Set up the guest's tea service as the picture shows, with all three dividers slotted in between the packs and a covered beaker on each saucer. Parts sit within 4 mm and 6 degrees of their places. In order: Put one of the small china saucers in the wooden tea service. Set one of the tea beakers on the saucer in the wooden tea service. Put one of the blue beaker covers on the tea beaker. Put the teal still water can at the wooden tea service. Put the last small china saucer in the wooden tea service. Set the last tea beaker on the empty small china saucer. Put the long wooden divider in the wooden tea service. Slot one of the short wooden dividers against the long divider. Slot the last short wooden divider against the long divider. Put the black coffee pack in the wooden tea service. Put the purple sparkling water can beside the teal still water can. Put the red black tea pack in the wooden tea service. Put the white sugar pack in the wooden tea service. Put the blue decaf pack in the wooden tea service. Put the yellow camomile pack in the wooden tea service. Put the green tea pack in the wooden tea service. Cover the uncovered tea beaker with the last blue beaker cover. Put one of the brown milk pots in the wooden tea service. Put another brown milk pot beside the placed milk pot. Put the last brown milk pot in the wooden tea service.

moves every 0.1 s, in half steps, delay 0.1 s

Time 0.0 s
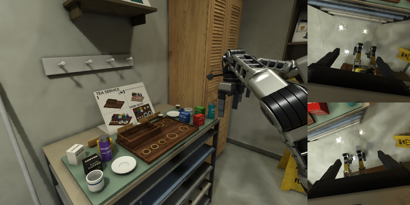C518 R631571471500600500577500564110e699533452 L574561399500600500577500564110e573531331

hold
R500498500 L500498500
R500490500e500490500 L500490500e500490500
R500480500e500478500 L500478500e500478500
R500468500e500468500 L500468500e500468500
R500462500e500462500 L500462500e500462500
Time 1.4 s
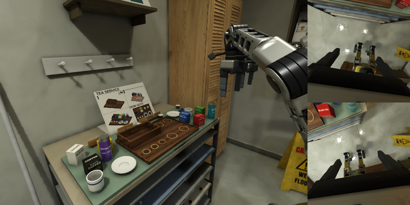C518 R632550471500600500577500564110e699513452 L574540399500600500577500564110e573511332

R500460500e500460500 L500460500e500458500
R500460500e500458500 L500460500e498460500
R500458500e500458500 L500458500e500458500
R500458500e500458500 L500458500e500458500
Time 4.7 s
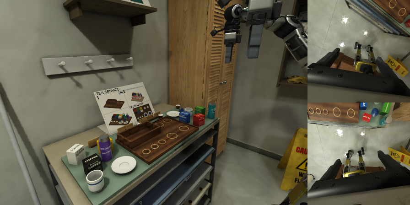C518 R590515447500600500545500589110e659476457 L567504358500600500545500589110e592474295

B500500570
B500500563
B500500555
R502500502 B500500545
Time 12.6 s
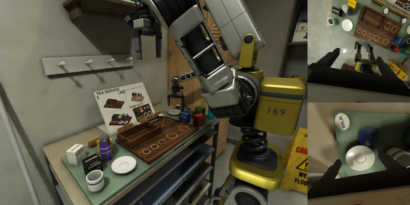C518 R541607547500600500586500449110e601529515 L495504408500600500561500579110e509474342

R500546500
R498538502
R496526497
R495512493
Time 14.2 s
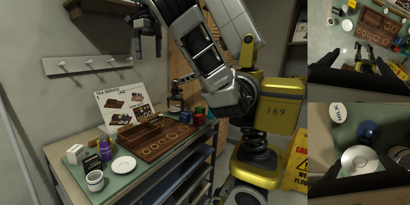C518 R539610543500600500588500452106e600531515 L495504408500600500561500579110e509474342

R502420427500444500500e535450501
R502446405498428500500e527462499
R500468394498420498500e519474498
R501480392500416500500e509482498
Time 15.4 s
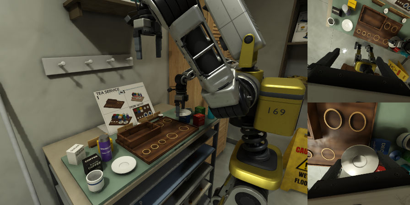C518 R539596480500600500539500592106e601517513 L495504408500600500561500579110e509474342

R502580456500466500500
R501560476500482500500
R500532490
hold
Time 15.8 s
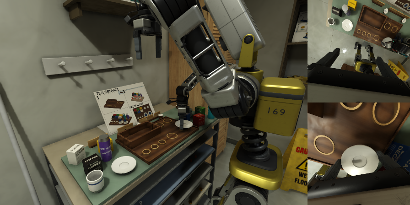C518 R540611472500600500518500598106e591524512 L495504408500600500561500579110e509474342

R500500502
hold
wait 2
R500508502
R500518502498500498500
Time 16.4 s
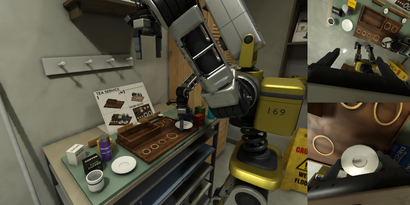C518 R540612472500600500518500598106e591525512 L495504408500600500561500579110e509474342

R500518502
R500512500
hold
R500502500
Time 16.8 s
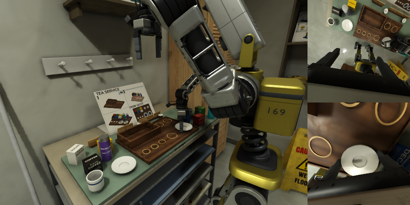C518 R539615472501600500518500598106e590527511 L495504408500600500561500579110e509474342

hold
hold
R500502500500500498510
hold
R500502500500500500500
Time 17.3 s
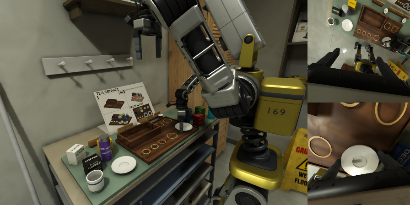C518 R539615472502600500518500598110e590527511 L495504408500600500561500579110e509474342

R500500500
R494498501
R483494503
R481478504
R491452506
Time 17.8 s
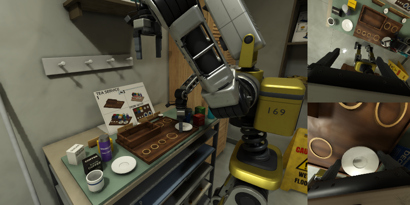C518 R538615472501600500518500598110e589527511 L495504408500600500561500579110e509474342

R506428522500508500500
R524416545500518500500
R538428577500530500479e586464519
R550458601500540500500e600482519
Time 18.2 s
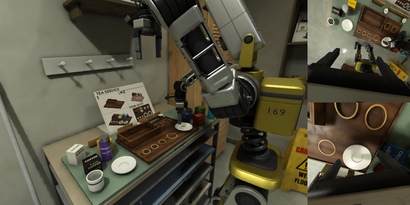C518 R539601477501600500524500597110e596521513 L495504408500600500561500579110e509474342

R557484615500544500500e603500516
R558498621500546500500
R558508619502546500500
R559512617502546500500
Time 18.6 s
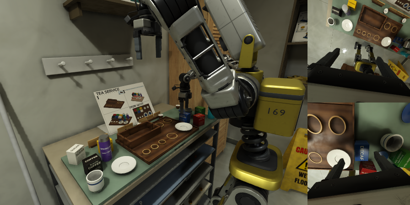C518 R550595501500600499553501585089e617519516 L495504408500600500561500579110e509474342

R552514602502540500484
R538514579502530500500
R521510547502518500500
R508504520
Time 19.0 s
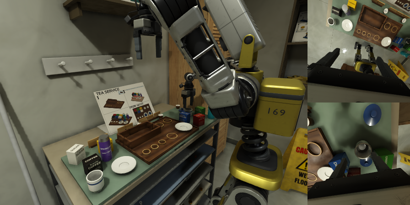C518 R561598522500600500575501566073e630524516 L495504408500600500561500579110e509474342

hold
R500500500500500498500
hold
hold
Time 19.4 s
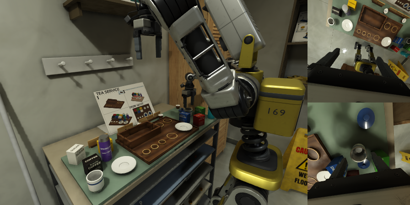C518 R562599525500600500577500564073e631525516 L495504408500600500561500579110e509474342

R500526498e496500501
R500552498e489514504
R500562500e491526504
R500554500
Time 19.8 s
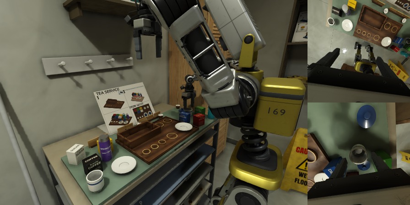C518 R562604524500600500577500564073e630526516 L495504408500600500561500579110e509474342

R500534500
R498516500500500502494
hold
R500500500500500500494
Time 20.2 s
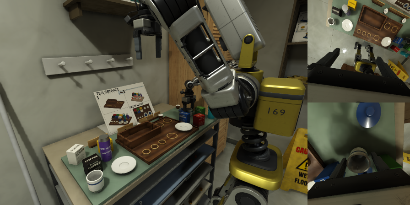C518 R562612524500600500577500564067e628529517 L495504408500600500561500579110e509474342

hold
R500500500500500500494
hold
R500500500500500500494
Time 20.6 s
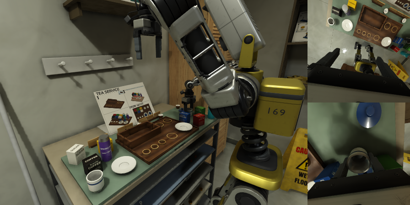C518 R562612524500600500577500564057e628529517 L495504408500600500561500579110e509474342

hold
R500496500
R500476498
R497448493
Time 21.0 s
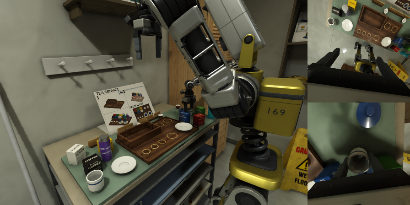C518 R562611524500600500577500564057e628529517 L495504408500600500561500579110e509474342

R492422478
R484410458
R474418432
R467436408e467468500
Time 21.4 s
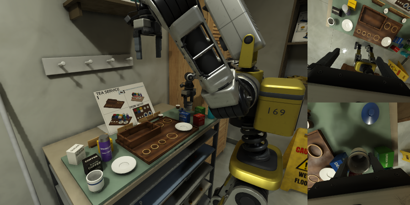C518 R559595518500600500577500564057e630525516 L495504408500600500561500579110e509474342

R462462393e451470501
R459484384e437474500
R460504382e425482498
R459518386e414488493
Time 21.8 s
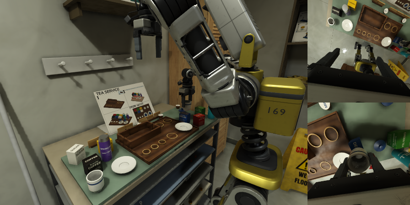C518 R551588495500600500577500564057e621519516 L495504408500600500561500579110e509474342

R463542397e410500491
R468560410e411514487
R477562439
R487548463
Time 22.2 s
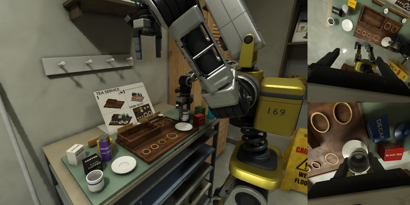C518 R544598474500600500577500564057e602519514 L495504408500600500561500579110e509474342

R495526485
hold
hold
hold
hold
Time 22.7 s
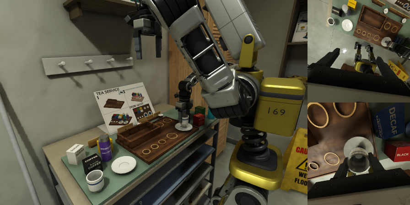C518 R543603471500600500577500564057e596522513 L495504408500600500561500579110e509474342

R498516502
R498532502
R500530500
R502516500
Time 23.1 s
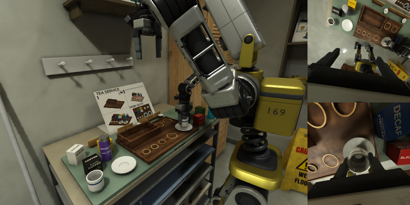C518 R543607471500600500577500564057e595524513 L495504408500600500561500579110e509474342

hold
R500502500
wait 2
R500502500500500500510
hold
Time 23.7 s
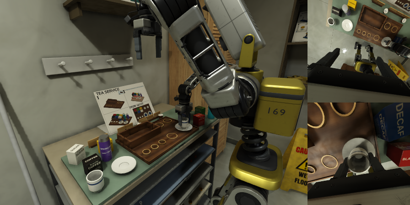C518 R543608471500600500577500564057e595525513 L495504408500600500561500579110e509474342

hold
hold
R500486500
R500460500
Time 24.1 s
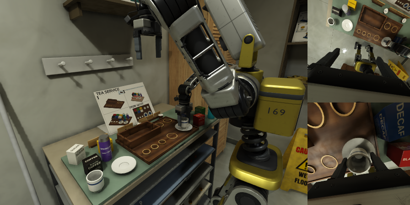C518 R543608471500600500577500564067e595525513 L495504408500600500561500579110e509474342

R502428502
R507400507e531448498
R525408529e560454506
R553446563e595484514
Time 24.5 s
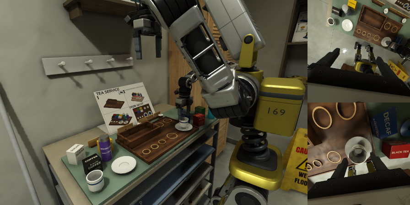C518 R543594472500600500577500564067e599518513 L495504408500600500561500579110e509474342

R573486587500500500484e619514517
R581508597e626530510
R581518597e622534499
R581526595
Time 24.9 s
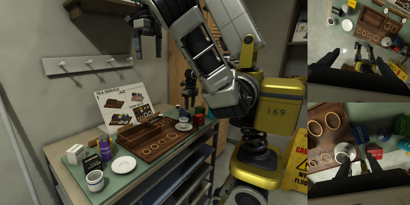C518 R557588488499600500577501564051e622519516 L495504408500600500561500579110e509474342

R574540590500500498479
R566558580
R548566556
R525562527
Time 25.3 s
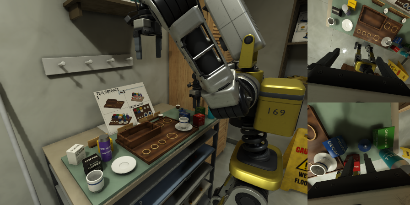C518 R573596507500600499577501564030e643528513 L495504408500600500561500579110e509474342

R507544507
R498522500
R498504500
hold
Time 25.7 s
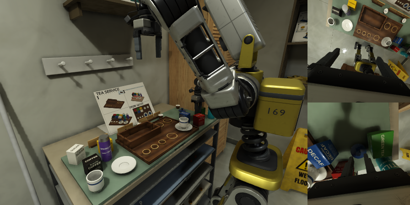C518 R576606510500600499577500564030e645530513 L495504408500600500561500579110e509474342

hold
R500500500
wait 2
R500520500
R500538502
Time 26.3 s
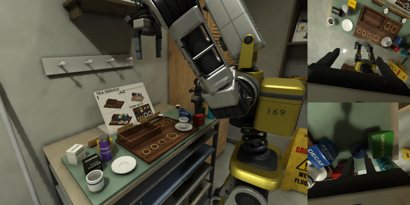C518 R576606511500600500577500564030e645530513 L495504408500600500561500579110e509474342

R500544502
R498540500
R500528498
R500514500500500500494
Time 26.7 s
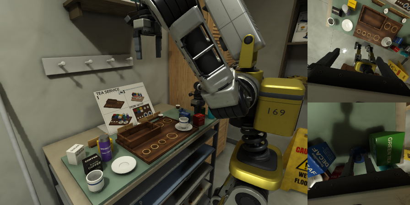C518 R576614511500600500577500564030e642532514 L495504408500600500561500579110e509474342

hold
R500500500500500500494
hold
R500500500500500500494
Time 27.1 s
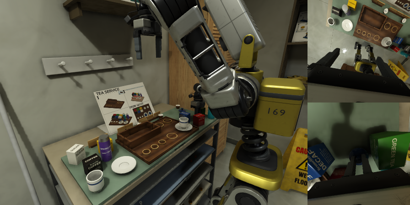C518 R576616511500600500577500564018e642532514 L495504408500600500561500579110e509474342

hold
R500496500
R500474500
R500448500502500500494
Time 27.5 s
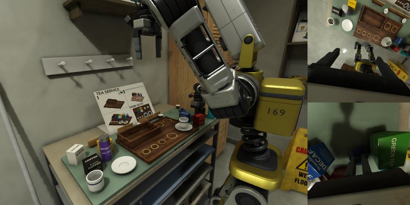C518 R576615511500600500577500564017e642532514 L495504408500600500561500579110e509474342

R500430500
R498420498
R488418488498500500500
R475424471
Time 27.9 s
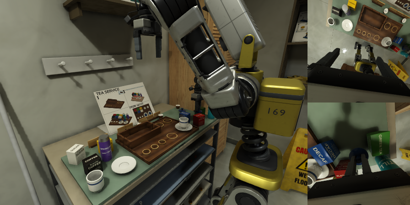C518 R575600510500600500577500564017e646530512 L495504408500600500561500579110e509474342

R450448441
R429474415
R418492399e384464520
R416496396e374464510
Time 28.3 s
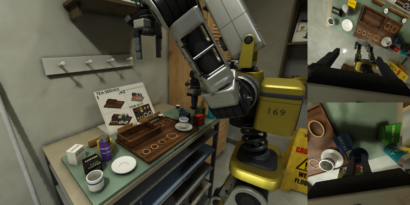C518 R564590497500600500577499564017e635525515 L495504408500600500561500579110e509474342

R416502398e368474499
R421510405e372486487
R437518425
R459520451
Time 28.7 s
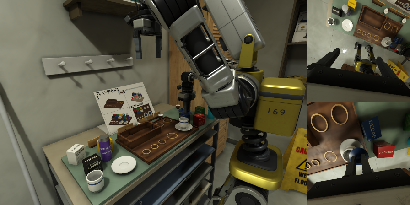C518 R547591476501600500577499564017e607519515 L495504408500600500561500579110e509474342

R480514478
R493506495
hold
hold
hold
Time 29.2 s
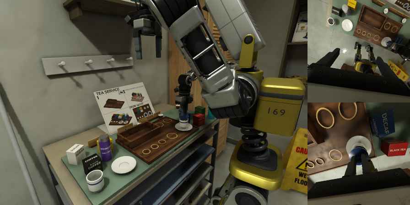C518 R543594471500600500577500564017e598520513 L495504408500600500561500579110e509474342

R500514502
R500524502
R500524500
R500514500
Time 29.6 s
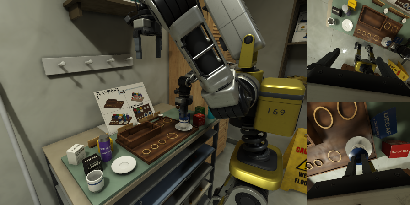C518 R543597471500600500577500564017e598522514 L495504408500600500561500579110e509474342

hold
hold
hold
R500502500500500500511
hold
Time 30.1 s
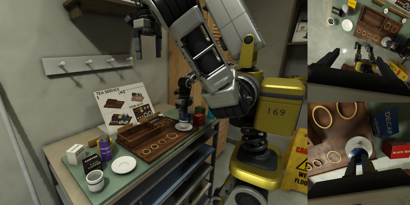C518 R543598471500600500577500564017e598522514 L495504408500600500561500579110e509474342

hold
hold
R500486500
R500458500
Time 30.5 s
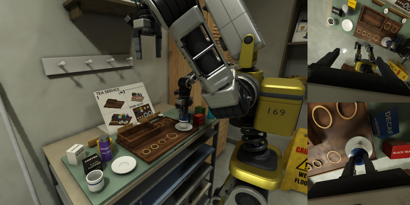C518 R543598471500600500577500564028e597523514 L495504408500600500561500579110e509474342

R516434511500502500500
R543424531500508500500
R571436553500514500519e608478513
R595462567500516500500e635500510
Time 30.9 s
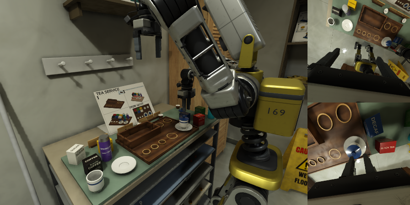C518 R549584476500600500579500561028e605518515 L495504408500600500561500579110e509474342

R606482575500518500524e649524500
R609490578500518500500e652540485
R610494576500518498500
R610502576500518498500
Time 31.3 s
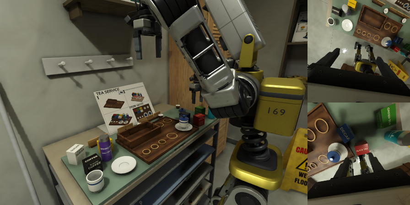C518 R571580491499600499587501550057e636521515 L495504408500600500561500579110e509474342

R609508578500518498500
R607512578502518498500
R593512567502516498508
R572512551500514498500
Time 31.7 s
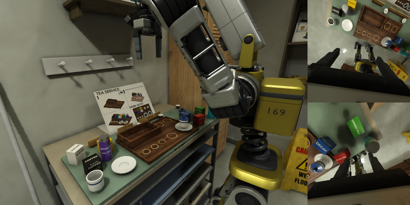C518 R593582507499600500592501538059e663535503 L495504408500600500561500579110e509474342

R545508533
R519504516
hold
hold
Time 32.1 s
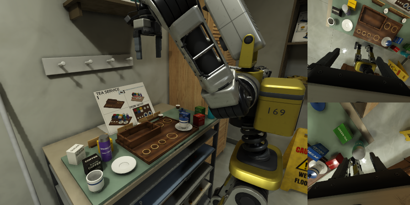C518 R601583513500600499594501534065e671540496 L495504408500600500561500579110e509474342

hold
hold
R500520502500502500500
R500540502
R502554500e503506494
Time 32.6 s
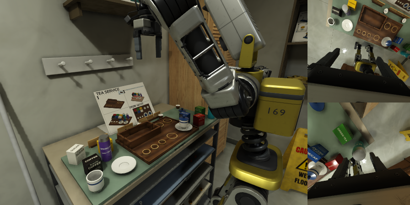C518 R601586513500600500594500533065e670540496 L495504408500600500561500579110e509474342

R502558500e503510494
R500552500
R500542500
R500526500
